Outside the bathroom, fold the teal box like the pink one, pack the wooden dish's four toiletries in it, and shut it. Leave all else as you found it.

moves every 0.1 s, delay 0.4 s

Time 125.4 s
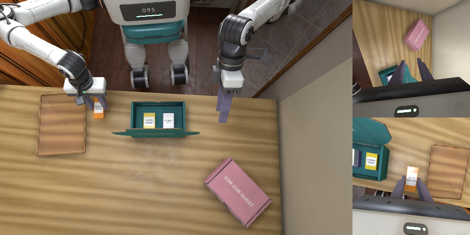C577 R427718310500598480400500498039e365658361 L531674292500582443500443418042e577647383

R550500492
R548503491
R537514492499501499500
R523525493
R510533494e508512493
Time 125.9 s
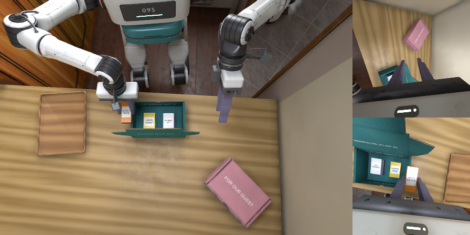C577 R451717306499598480400499499039e384654352 L531674292500582443500443418042e577647383

R503535495e502512494
R500528497
R499519499
R499509500
hold
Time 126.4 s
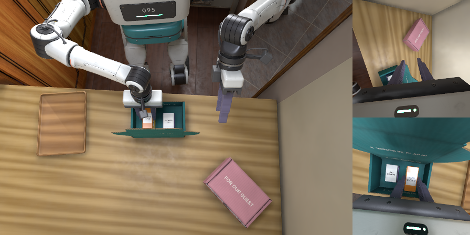C577 R468726301500598479400500500039e400658346 L531674292500582443500443418042e577647383

R500500500
hold
R500500500500500500517
hold
hold
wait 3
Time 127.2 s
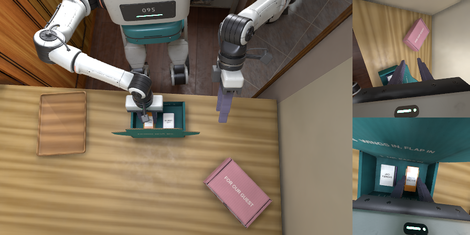C577 R468735301500598479400500500039e400661344 L531674292500582443500443418042e577647383

R500498500 L499500500
R500489500 L495500499500499500500
R500477500 L491500498500499499500
R498466500501501500500 L489500498500499498500
R496460500501504499500 L488500498
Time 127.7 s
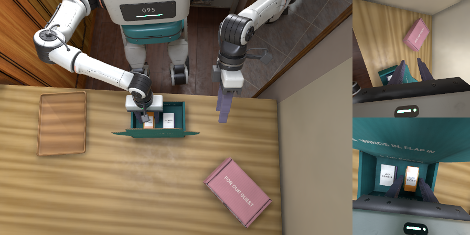C577 R468735301500598479400500500056e400661344 L531674292500582443500443418042e577647383

R490469502501510497500 L488499498499499499500
R485482503502515496500 L489499498499499499500
R482491502502517496500 L488499498500499499500
R482494502502518495500e483494507 L489500497500499499500
R482495503502518495500 L488500498500499498500
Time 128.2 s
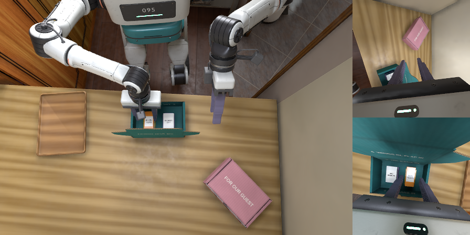C577 R466719301501598480400502508056e398655347 L526674290503582442500442418042e572645380

R482495503502517495500 L489500498
R482495502502517496500 L489499498499499499500
R483495503503517496500 L489500498499499499500
R483496503503517495500 L488500498
R482496502502518495500 L488500498500499499500
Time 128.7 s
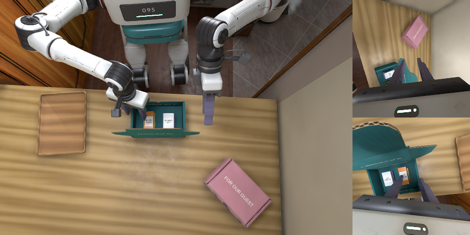C577 R458715302503598483408510537056e391653350 L520673290506582442500442418042e568643378

R482495502502518496500 L488499498
R483494503502517496500 L489499498499499498500
R483495503502517495500 L489500498
R482496502502517495500 L488500498
R483495501502517495500 L489500497500499499500
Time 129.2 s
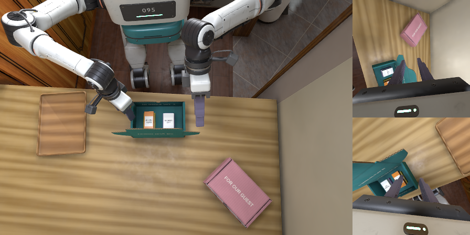C577 R448713304507599485426515566056e381653354 L513673288508581442500442419042e562642376

R484494501502517496500e487497510 L489500498500499498500
R486494499503517496500e490497509 L489499498
R488494497502518495500 L489499498499499499500
R490495493502518495500 L488500498499499499500
R492494491502517495500 L488500498500499499500
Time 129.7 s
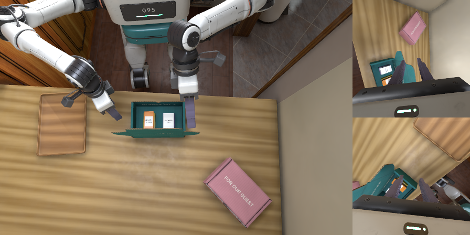C577 R438709305512598486456518588056e371653360 L507673287512580441500441419042e554640373

R495493488502517496500 L489500498500499499500
R496493486502517496500 L489500498500499499500
R498493484502517495500 L489499498499499498500
R499492483502517495500 L488499498
R500492483502517496500 L488500498
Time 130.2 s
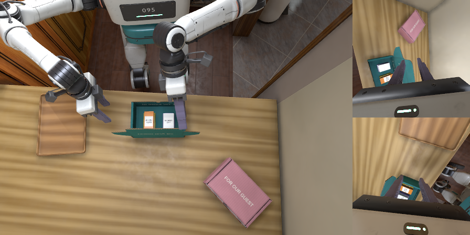C577 R433706302516598485485517597056e368653362 L501673286514580441500441419042e549639371

R501492483502517496500 L489500498500499499500e485497499
R500493482501518495500 L489500498
R499493483501517495500 L489499498499499499500
R500495489501510497500 L493500499
hold
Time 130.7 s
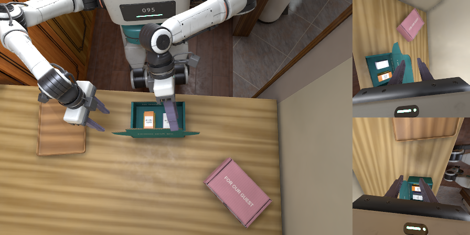C577 R432702292519597484522512597056e372652359 L494673285517579441500440420042e540638370

R500500500
hold
hold
hold
L501511501501500500492
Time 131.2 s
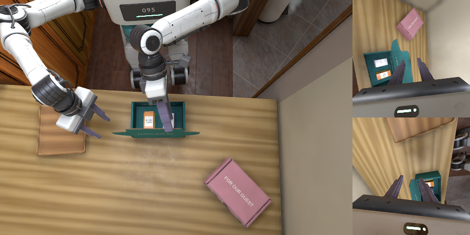C577 R432700287521596482538509592056e374652358 L491673285518578441500440420042e536638369

L501523503
L501527504501500500500
L500523506
L499515507
L499509508500500500492
L500505507
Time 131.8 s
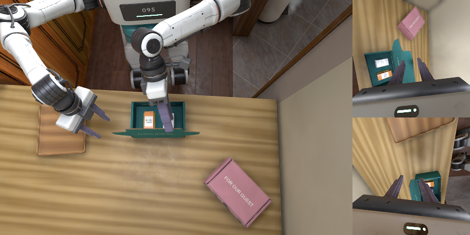C577 R432700287521596482538509592056e374652358 L491679285519579441500440420042e539640368

L500502507500500500492
L500501508499500500500
L500501508498500500492
L500501507497500501500
L500502506496500501494
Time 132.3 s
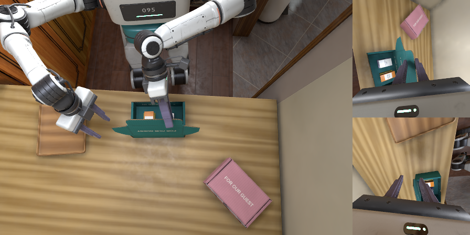C577 R432700287521596482538509592056e374652358 L491684289519578440500439421027e542640369

L500502506496500500500
L500501506495500500497
L500502505494499500500
L500502505493499500497
L500502505492500500500
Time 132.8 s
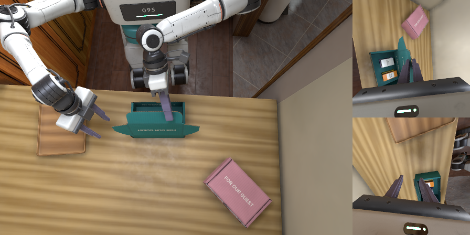C577 R432700287521596482538509592056e374652358 L491685293518576437500436423009e545638371

L500502505491500500500e503494508
Re501496502 L500503504491500500500
L500503504491500500497
L500504503491500500500
L500505503490500500500
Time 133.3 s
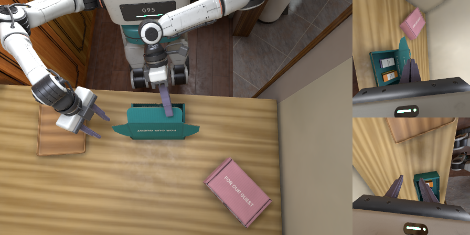C577 R432700287521596482538509592056e374652358 L491687296519567428500427432002e548636374

L500506503489500500500
L500506502488500500500
L500506499485500500500
L500506497483500500500
L500507496482500499500
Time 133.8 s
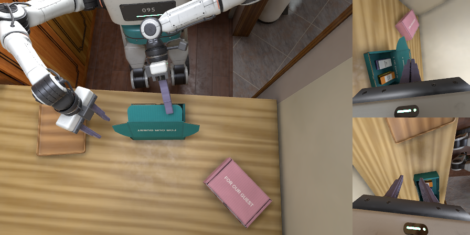C577 R432700287521596482538509592056e374651359 L491689298519554418500416445002e548635376

L501507496482499499500
L501506496482499500500
L501506495484499500500
L501504497490499500500
hold
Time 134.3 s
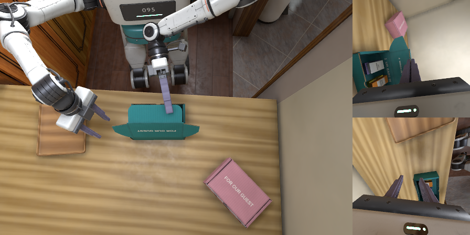C577 R432700287521596482538509592056e374651359 L491691298518524405500403476002e541636372

hold
hold
R500500500500500500496 L501501499501499500540
L501501499501499500540
L501502499500499500540
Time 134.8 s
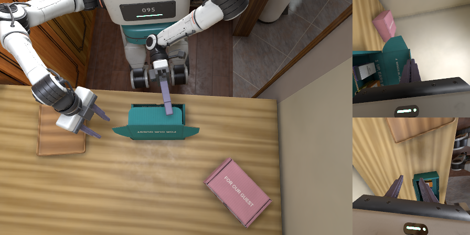C577 R432700287521596482538509592056e374651359 L491693297518504402500400496002e535640368

L501502499500499500540
L501501499501499500540
L501500499501500500520
L500500500500500500500
hold
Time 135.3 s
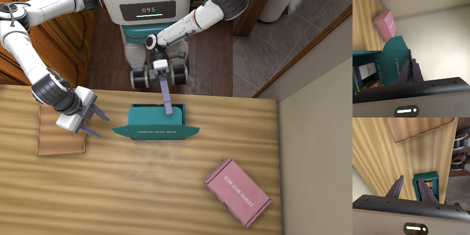C577 R432700287521596482538509592052e374651359 L491693297518505402500400495031e534640368

L503500499501500500500
L517497497505501500500e523491512
L533495494509503500500e545487523
L540494493511504501500
L540494493512504501500
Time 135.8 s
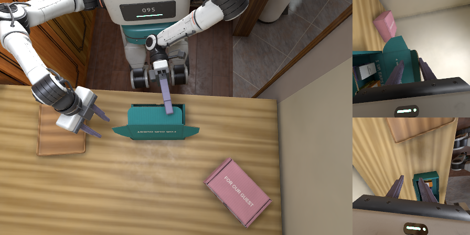C577 R432700287521596482538509592052e374651359 L491693296518506402500400494052e535640368

L536496494514503501500
L531497496516504502500e551511528
L525496497517504502500e545517522
L521497498518503502500e532516516
L517498499518503502500
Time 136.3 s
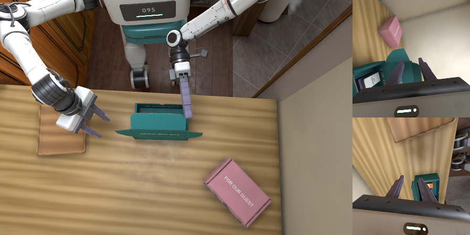C577 R432700287521596482538509592052e374651359 L509690293513523404500403477051e558636379

L516499500517503502500
R500500500 L515500499517503503500
L513501499517502504500
L510504498517500505500
L507506497517498506500
